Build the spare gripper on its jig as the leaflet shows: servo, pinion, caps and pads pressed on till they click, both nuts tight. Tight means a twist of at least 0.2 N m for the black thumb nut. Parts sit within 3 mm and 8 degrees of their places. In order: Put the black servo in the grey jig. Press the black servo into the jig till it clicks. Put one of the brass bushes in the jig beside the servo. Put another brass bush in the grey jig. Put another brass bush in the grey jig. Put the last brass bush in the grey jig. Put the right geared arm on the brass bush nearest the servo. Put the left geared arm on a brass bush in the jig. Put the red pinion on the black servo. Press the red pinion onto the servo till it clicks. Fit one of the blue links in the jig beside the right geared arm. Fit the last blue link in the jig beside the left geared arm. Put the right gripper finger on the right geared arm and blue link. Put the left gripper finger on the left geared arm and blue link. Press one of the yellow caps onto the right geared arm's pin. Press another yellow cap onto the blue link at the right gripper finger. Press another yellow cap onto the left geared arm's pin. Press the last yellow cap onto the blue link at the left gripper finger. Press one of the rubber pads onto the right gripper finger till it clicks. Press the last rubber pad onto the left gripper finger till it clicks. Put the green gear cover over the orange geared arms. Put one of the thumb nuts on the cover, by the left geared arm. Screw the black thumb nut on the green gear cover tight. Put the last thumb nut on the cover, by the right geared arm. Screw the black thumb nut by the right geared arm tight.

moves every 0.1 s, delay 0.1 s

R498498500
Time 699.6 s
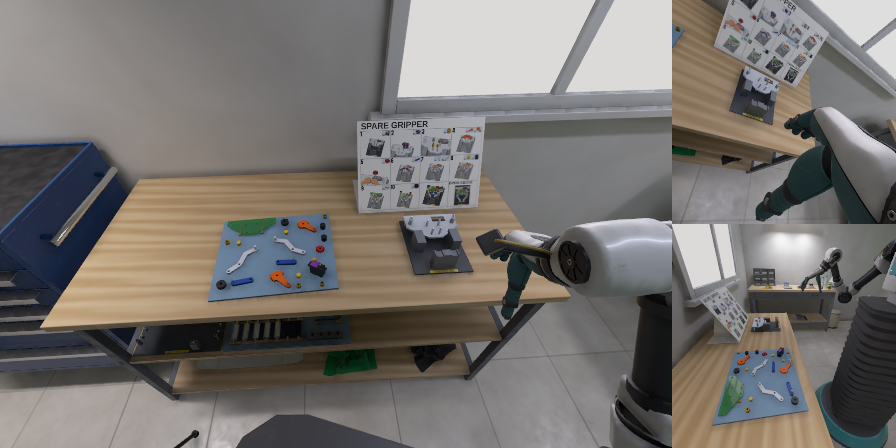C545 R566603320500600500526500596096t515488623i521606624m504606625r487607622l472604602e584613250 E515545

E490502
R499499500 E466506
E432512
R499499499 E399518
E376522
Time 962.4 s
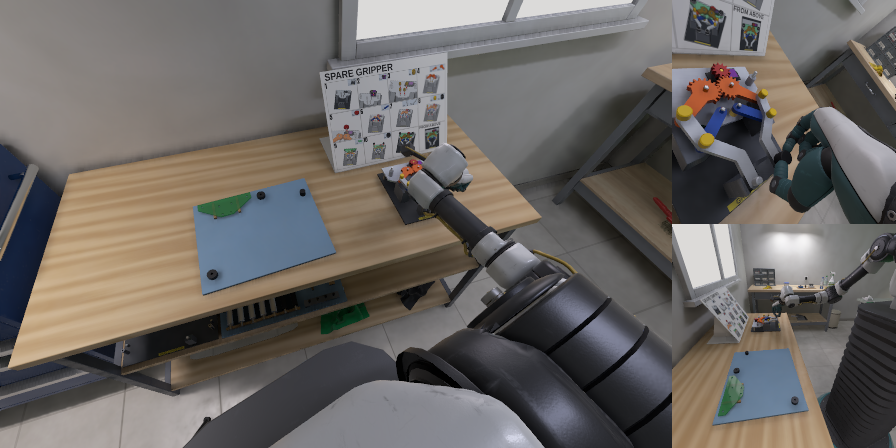C553 R571651390505600501567496574005t518532606i518560608m507545563r490543556l478542551e577605293 E469553

R500504499t501509496i502490495
R500505499t501511495i502488494
R499507499t501513494i502487493m500500499
R500508499t501515493i502485492
R500509499t502516491i503483490
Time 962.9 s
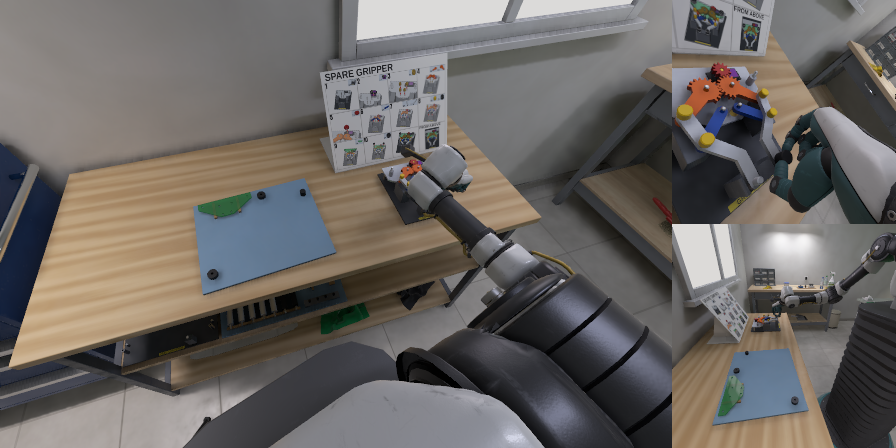C553 R571651391505600502567495574005t518532606i519560607m507545563r490543556l478542551e577606294 E469553

R500511499t502518490i503482489
hold
R500510499
hold
hold
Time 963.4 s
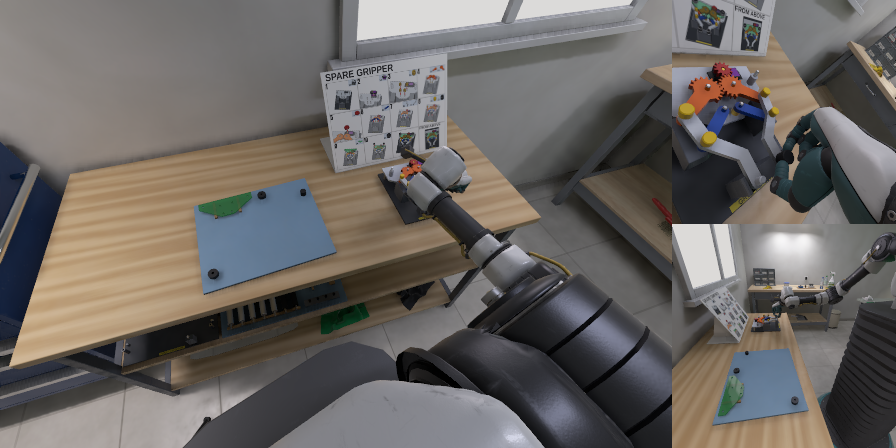C553 R571652391505600502566495575005t518532606i518560607m507545562r490543556l478542551e576606294 E469553

R501502498
R501495498t502514493i503486492
R501493498t500505498i501495498
R500493498t500499500i500501500
R499494498t499496501i499503500
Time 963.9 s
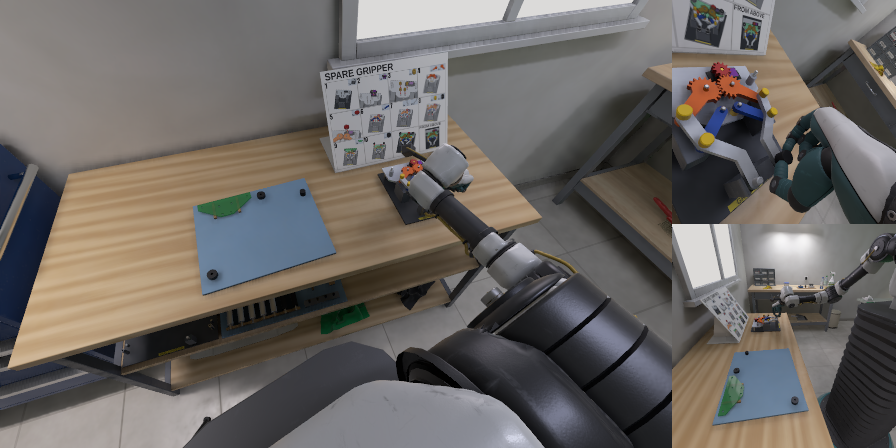C553 R571651390505600501567496574005t518532607i518560608m507545562r490543556l478542551e578605292 E469553

R499494499t499494500i499505499
R499489499t499493501i499507499m500499505r500498503l500498504
R497483500500499500500t500497499m500498507r500499503l500499503
R487483501500497500500t500500499i500502500m500499508r500498506l501498506
R474488503500495500500m500500506r500499503l501500503
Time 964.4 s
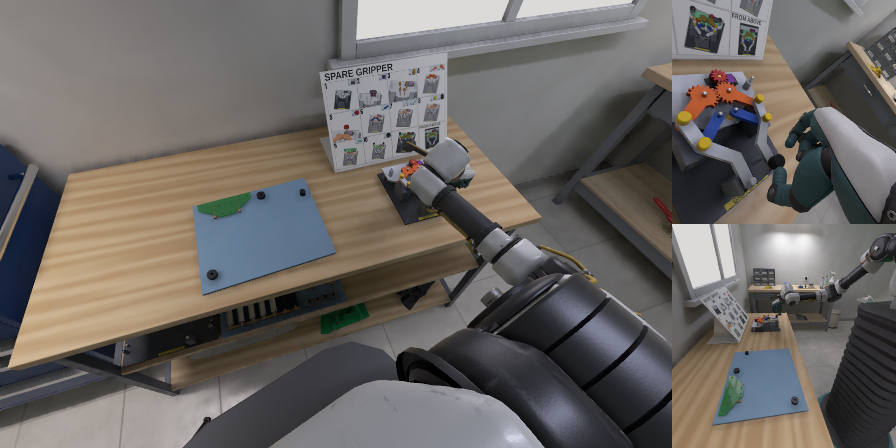C553 R570646390505600501566496575016t517525607i517568607m507544568r490542559l478540554e579603294 E469553

R459494505500492500500t500501500m500500505l500500503
R450496507500490500500i500500501r500500502l500500502
R445498508501489500500
R444499508501489500500r500500502
R444502508500489501500r500500502l500500501
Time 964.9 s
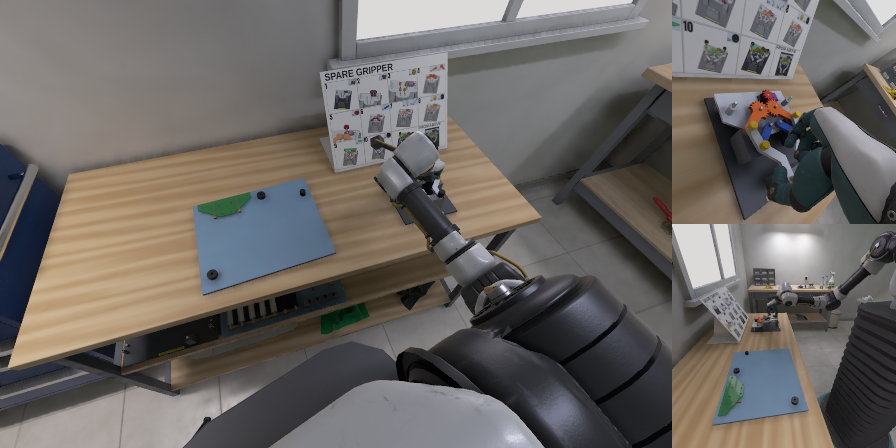C553 R548644393504600503554495584014t517526606i517568608m507544574r490541563l478540558e563612296 E469553

R446504508500489501500r500500502
R447506507501489501500
R447508507501489500500r500499501
R446509507501489500500l501499501
R446510507501489501500
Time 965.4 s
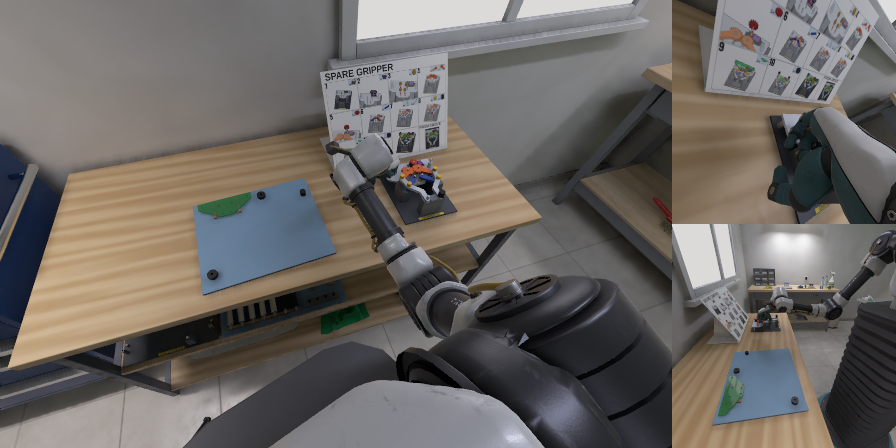C553 R521647398503600503537496593014t517526606i517568608m507544574r490540566l478540559e538619298 E469553

R447511506501489501500
R448511506500489501500
R448511507500489501500
R448512507501489501500
R448513506501489501500
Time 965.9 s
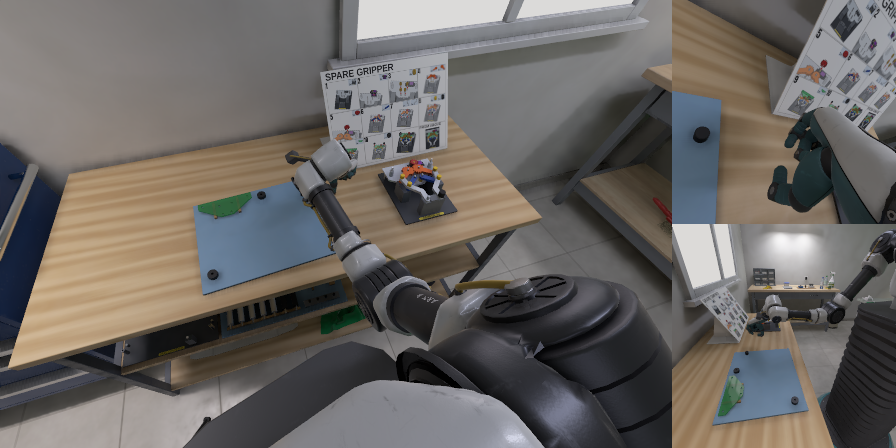C553 R492655403501600504516496599014t517526606i517568608m507544574r490540566l479539560e514615301 E469553

R449513506501490501500
R456510505501491501500
R466508504501493500500
R481504502
hold
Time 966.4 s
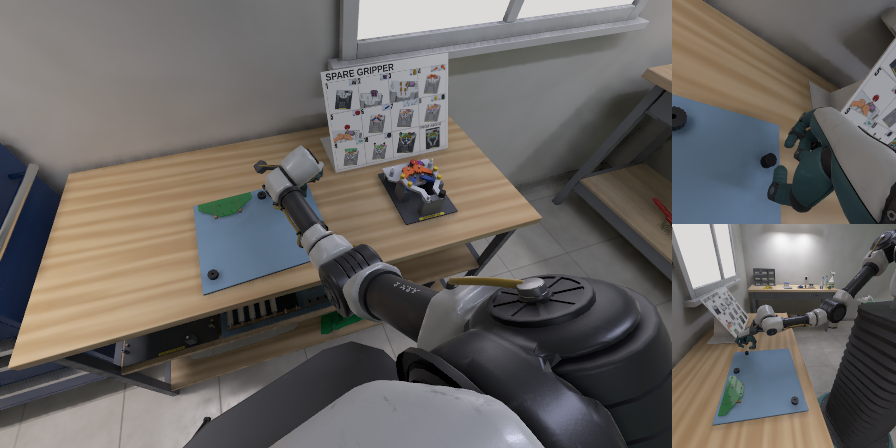C553 R473660405500600504502496600014t517526606i517568608m507544574r490540566l479539560e503609304 E469553

R500498498500500501500
hold
hold
hold
R500505500
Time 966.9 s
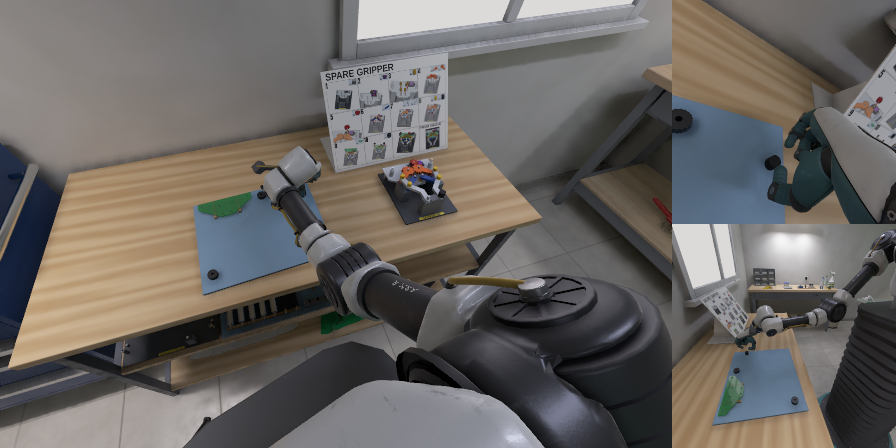C553 R472660405499600504502496600014t517526606i517568608m507544574r490540566l479539560e502609304 E469553

R500510500
R500512499
R499509499
R500506498
R500503498t500505500i500495500
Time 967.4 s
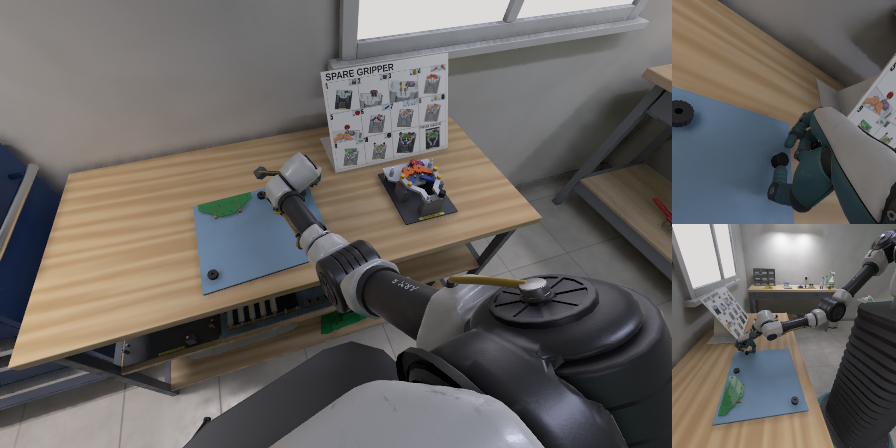C553 R472666406500600504502496600014t517526606i517568608m507544574r490540566l479539560e502608305 E469553

R500502498
Ri500495500
Ri501495500
Rt500501500i501495500
Rt500499500i500498499
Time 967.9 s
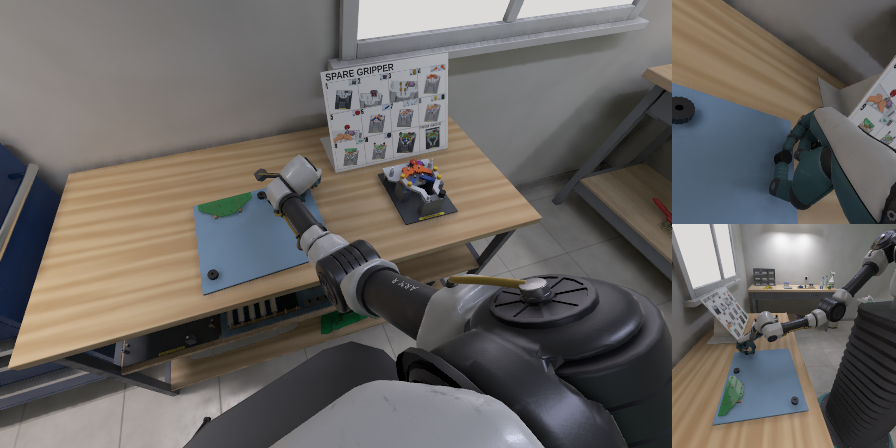C553 R472667406499600504502496600006t517531607i518561609m507544574r490540566l479539560e502608305 E469553

Rt501503498i501496497m500500498r500501498l500501498
Rt501508496i501493495m500500497r500500497l501500497
Rt501509495i502492495m500500497r500500497l501500497
R500495499t501510495i502490495m500500497r500500497l501500497
R500490499t501508497i502491497m500500497r500500497
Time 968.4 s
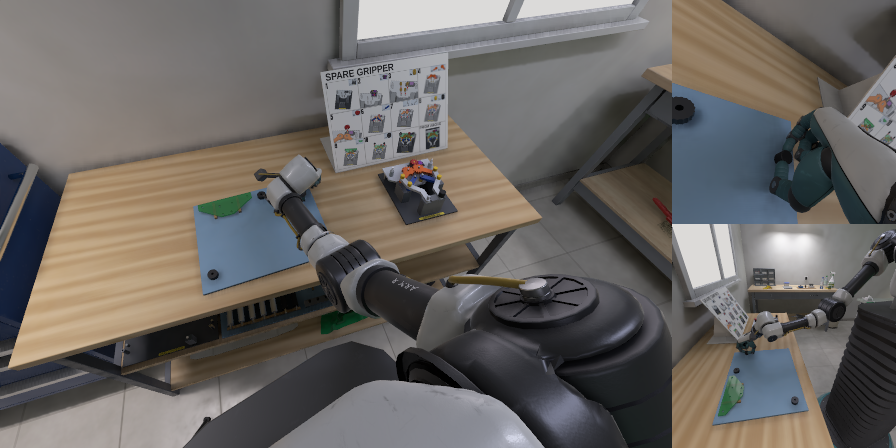C553 R472667405500600504502496600005t518532606i519560607m507544571r490540563l479539557e502608305 E469553

R500486499t500504498i500494498m500500497r500500497l500500498
R500486498t500504498m500500497r500500497l500500498
R499489498m500500497l500500498
Rm500500497r500501497l500501498
hold
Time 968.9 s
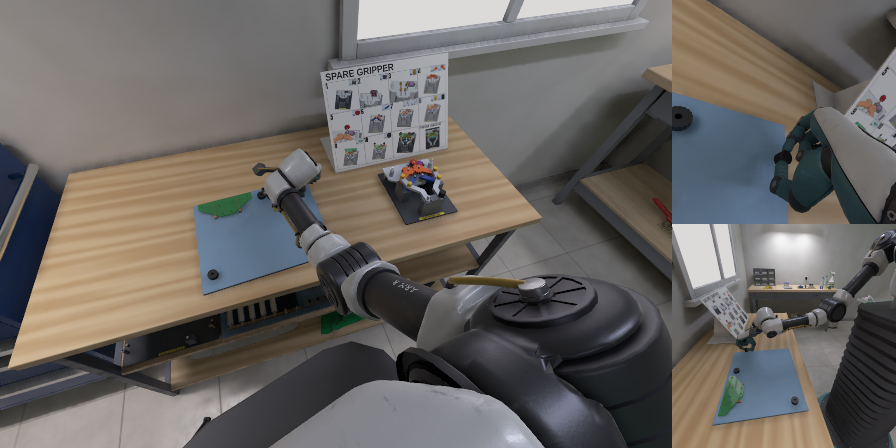C553 R472662405500600504502496600004t518532606i518560608m507544566r491540559l479539553e502609305 E469553

Rm500501498l500501499
Rm500501498r499501499l500501499
R507496498500501500500
R519492496500504500500
R533488492500508499500r500502499l500501499
R544484489500510499500
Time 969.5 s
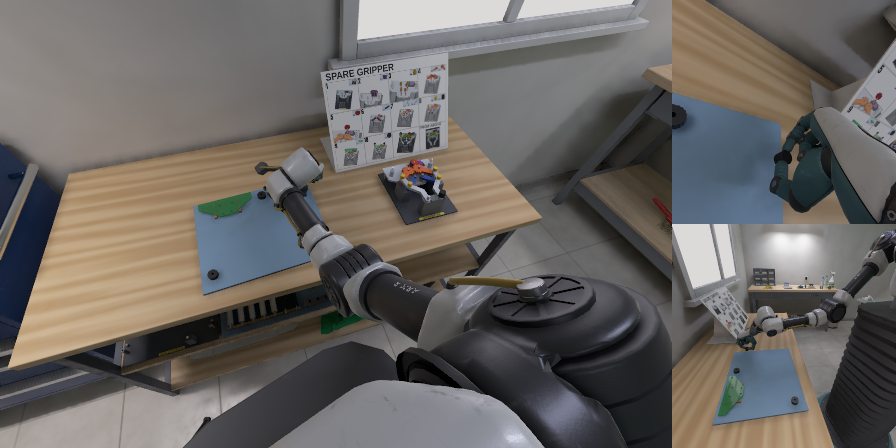C553 R475661405500600504504496600005t518532606i518560608m507545563r490541557l478541552e505610304 E469553

R551483488500511500500t500505497
R553482488500512500500t500506497i501493497
R553483488500513500500t500507496i501492496
R553484488500512499500t500508495i502491495
R553485488500512499500t501509495i502489495
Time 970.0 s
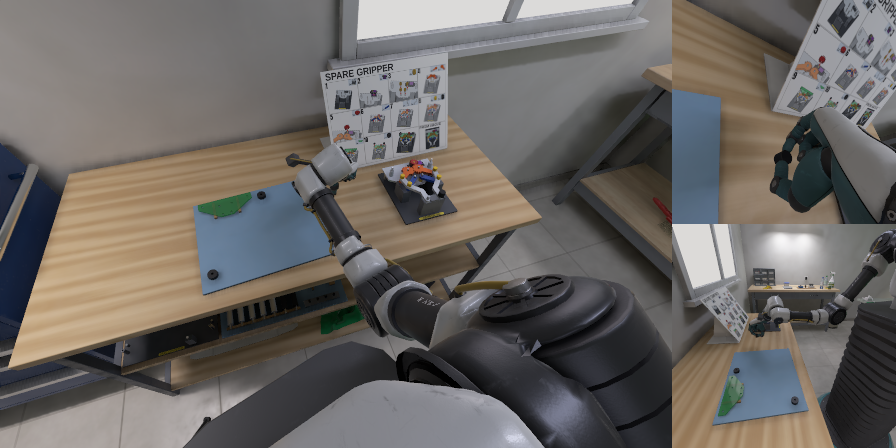C553 R503653399501600505526495596005t518532606i518560608m507545563r490543556l478542551e524619297 E469553

R554485488500512500500t501510495i502488494
R554486488499513500500
R555488488499513500500t500509495i502490495
R554489488500512499500t500510494i502489494
R554490488500512499500t500509495i502490495
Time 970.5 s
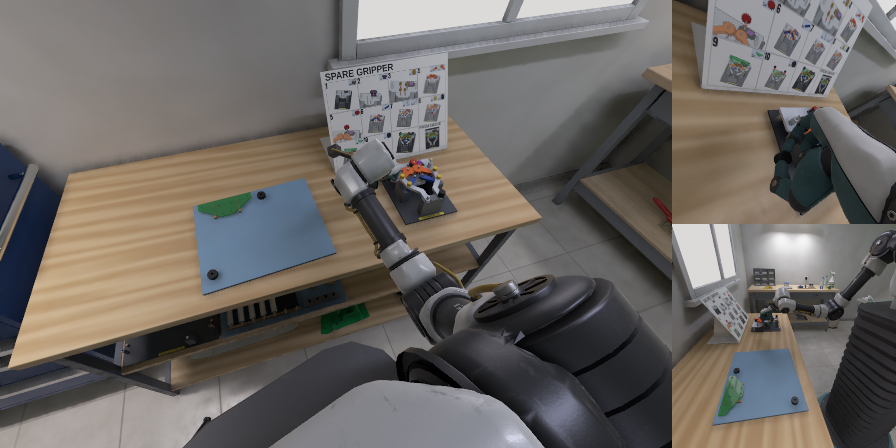C553 R527647394501600504545495589004t518533606i518559608m507545563r490543556l478542551e542619296 E469553

R554491488499513500500t500505497i501494497
R554493488499513500500t500504497i501495497
R549498489500511499500
R539505491500509499500
R525507494500506500500t500503498
